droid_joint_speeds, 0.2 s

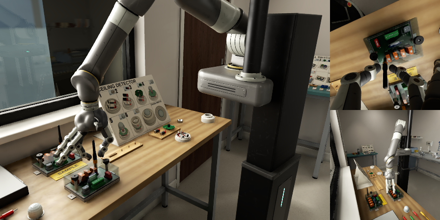R joints -77 57 -19 94 19 40 -47, 328 513 97, 0 0 -100, 21 98 0, 21, tips 0 -23 176, 30 124 157, 0 21 178, -30 125 156. Torso joints 962. Base. Camera -462 858 550, 71 -62 -32, -66 -75 1

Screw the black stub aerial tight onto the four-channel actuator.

[0.35, -0.07, 0.48, -0.01, -0.70, -0.14, -1.39, 0.86, 0.000, 0.000, 0.000, 0.000, 0.000, 0.000, 0.000, 0.000, 0.000, 0.000, 0.000, 0.000, 0.001, 0.000, 0.000, 0.00]
